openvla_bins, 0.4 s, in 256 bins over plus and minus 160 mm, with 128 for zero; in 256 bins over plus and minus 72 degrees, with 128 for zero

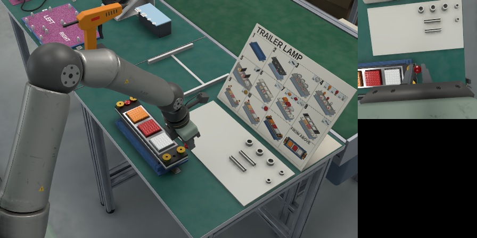R 28 69 1299, 24 56 79, 57 58 -58, 19. Base. Camera 1089, 1 -71 -70

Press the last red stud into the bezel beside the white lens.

99 131 134 128 128 128 0 128 128 128
